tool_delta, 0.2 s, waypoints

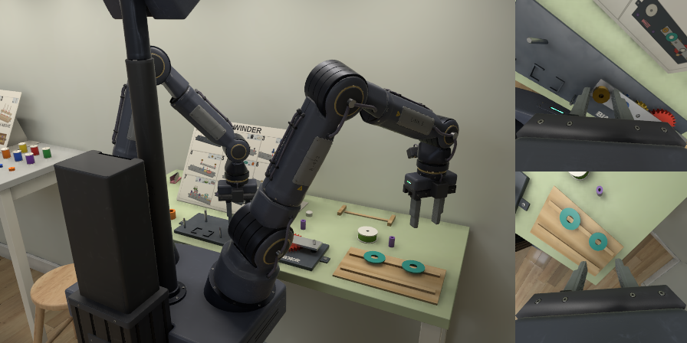R 391 510 947, 0 100 0, 96 0 28, 50. L -70 609 1156, 0 100 0, 100 0 5, 38. Base. Camera 663, -1 37 93, 100 2 0

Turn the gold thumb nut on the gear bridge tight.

R501499500 L500500500500500444500 B500500500
